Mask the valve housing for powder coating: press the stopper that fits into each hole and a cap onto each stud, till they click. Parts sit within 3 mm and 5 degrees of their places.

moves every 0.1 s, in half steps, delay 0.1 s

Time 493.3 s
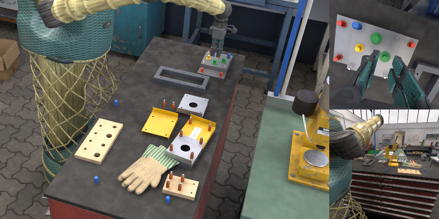C538 R579774716501600500468500405030e494663648

R410500434e442466431
R410502434e441468432
R411502437e439470436
R411502437e436472437
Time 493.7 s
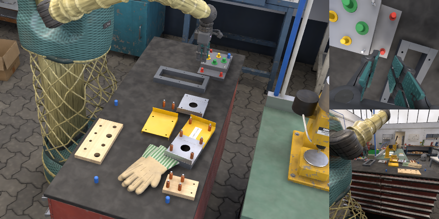C538 R560774702501600500468500405030e480656633

R410500434e434476437
R410500434e430478440
R409500436501500503500e426480443
R410500439e425482444
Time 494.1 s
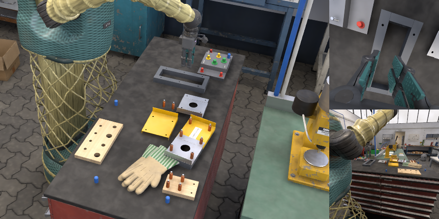C538 R541774688501600500468501405030e465650620

R411500437e423484445
R411502437e420488446
R409502436e415492446
R412500435e412494449
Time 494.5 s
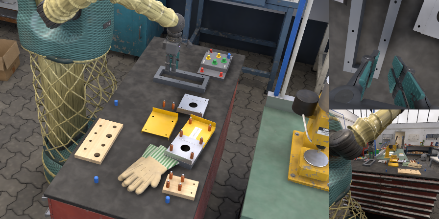C538 R524774676501600501468501405030e452648611

R411500437e407498448
R411500437e404502451
R409502436e398504453
R409502436e393510454
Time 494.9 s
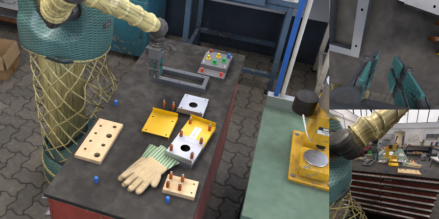C538 R505774663501600501468501405030e431647599

R411500437e387516458
R414500436e383522460
R411502437e377528462
R411508437e376536466
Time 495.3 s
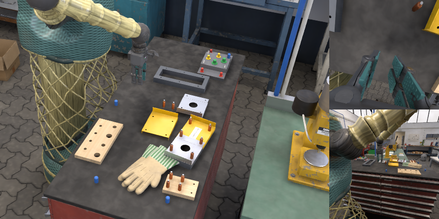C538 R483774647501600501468501405030e399653587

R413518438e377544471
R424532446e398552475
R441546457e432550479
R463550471e469536486
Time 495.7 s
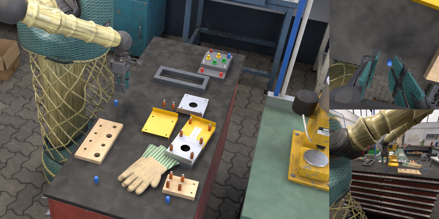C538 R467780636501600501468501405030e376664581

R484542487e498520490
R496526495
R500510500499500502500
hold
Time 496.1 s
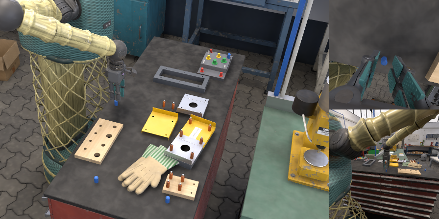C538 R465786634500600500468500405030e376667580

hold
hold
R496504500
R492510502
R495518502
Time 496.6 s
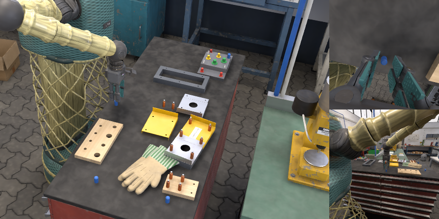C538 R464788634500600500468500405030e376667580

R497526501
R500530500
R502530501
R499518502
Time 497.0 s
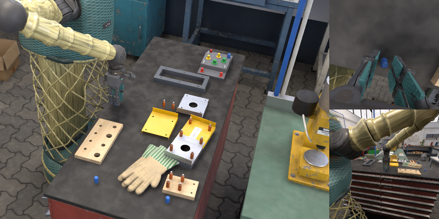C538 R464793634500600500468500405030e379668579

hold
hold
hold
R502500501500500500470
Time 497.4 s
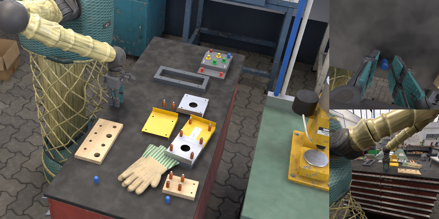C538 R464794634500600500468500405030e380669579

hold
hold
hold
R500494500e494504499
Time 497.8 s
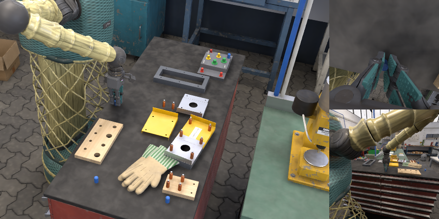C538 R464794634500600500468500405010e381669579

R503470504e482496504
R507444508e478480511
R522426523e501458519
R542422540e537444524
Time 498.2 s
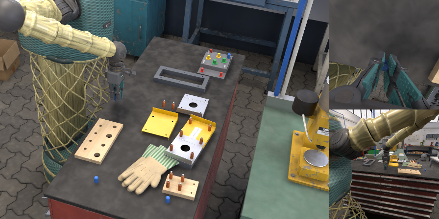C538 R466784636501600500468500405010e378665581

R560440557e578438528
R573462566e606442531
R577480573e622452535
R578490575e623462538
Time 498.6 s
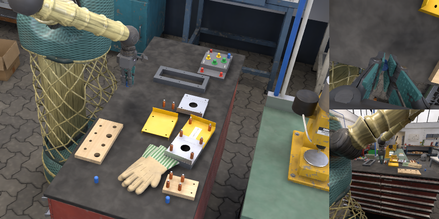C538 R480774649499600499468499405010e399652588

R579496574e623470541
R580500575e620478543
R580502575501500498500e614486545
R578502575e608490548
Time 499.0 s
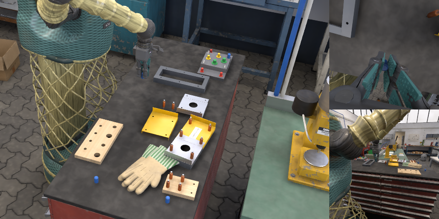C538 R495774663499600500468499405010e419647595

R578500575e602494552
R579500576e598498554
R580502575e593502554
R580502575e588504556
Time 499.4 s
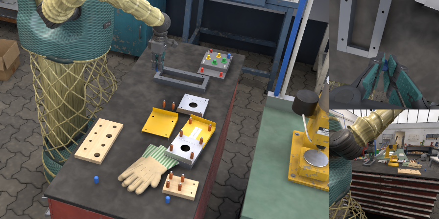C538 R514774682499600500468499405010e447645610

R578502575e585508557
R578500575e580510558
R579502574e577514559
R580502575e573518559
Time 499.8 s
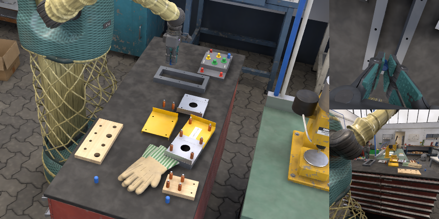C538 R528774696499600500468500405010e461646620

R580502575e570520560
R579500574e566520563
R578500575e564522563
R579500574499500497500e561526564
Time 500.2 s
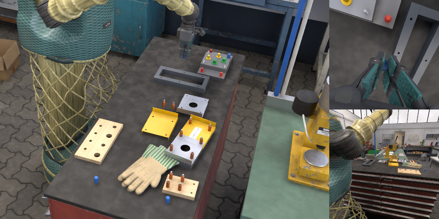C538 R547774714499600500468500405010e480652637

R579502574e558528565
R579502574e556530569
R579502576e554532569
R577506573e551536570
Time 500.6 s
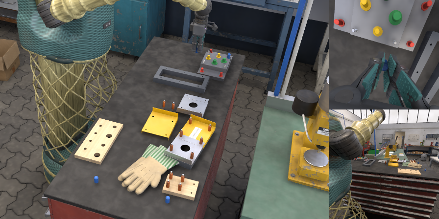C538 R564774730499600500468500405010e493659652

R570510564e546536563
R558512553e537534554
R539514537
R521518520
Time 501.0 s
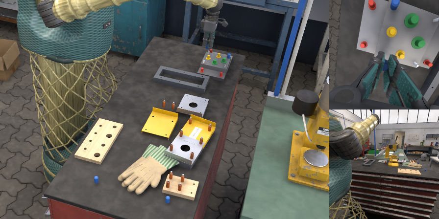C538 R575776742499600500468500405010e500664662

R510510507
hold
hold
hold
hold
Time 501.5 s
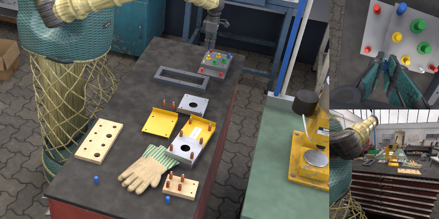C538 R577778743500600500468500405010e502667665

hold
R498506499
R498510499
R498516499
R500520500
R500524500
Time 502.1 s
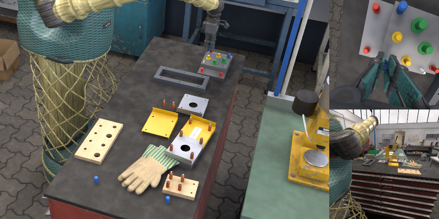C538 R577780743500600500468500405010e503668666

R500524500e507516499
R500516500
hold
hold
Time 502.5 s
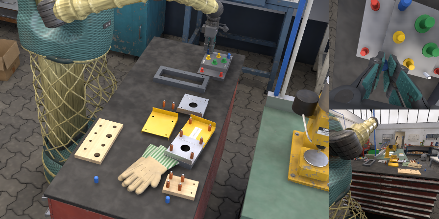C538 R577784743500600500468500405010e504670665

R502512501
R502520501
R502528501
R502536501
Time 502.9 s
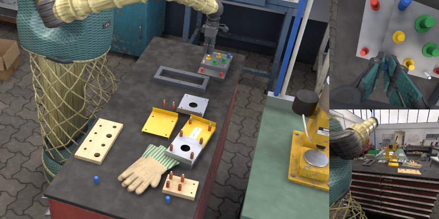C538 R577784743500600500468500405010e504670666

hold
R502534501
R502518501
R502500501e499500497
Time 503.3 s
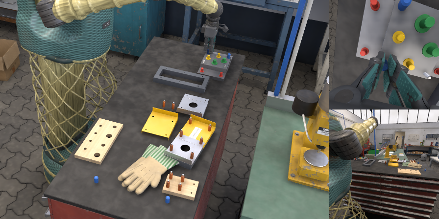C538 R577784743500600500468500405010e504670666

R502496501
hold
hold
R502496501500500500520
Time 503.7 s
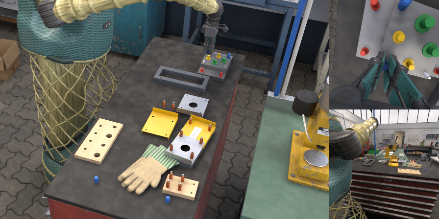C538 R577784743500600500468500405010e504670665

hold
hold
hold
hold
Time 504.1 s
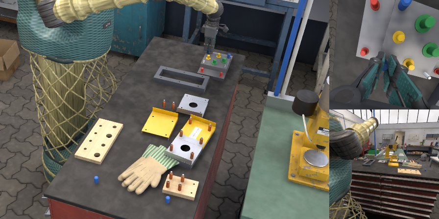C538 R577784743500600500468500405010e504670665

hold
hold
hold
R498484499
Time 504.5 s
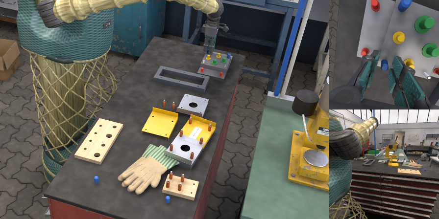C538 R577784743500600500468500405030e504670665

R497456501
R496432491e479466484
R492424473e471462469
R489440444e467468451
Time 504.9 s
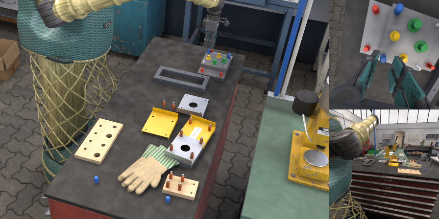C538 R577774742500600500468500405030e501665664

R482468415e463476433
R477492399e460486422
R476498392e456490420
R476500392e455494422
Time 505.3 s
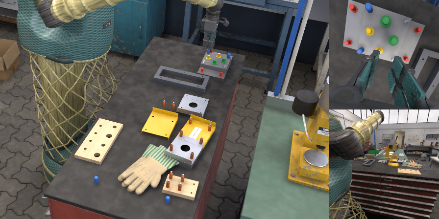C538 R573767723500600500468500405030e493659651

R475500394e454494425
R474502396e454498428
R475500394e452500429
R475500394e450500433
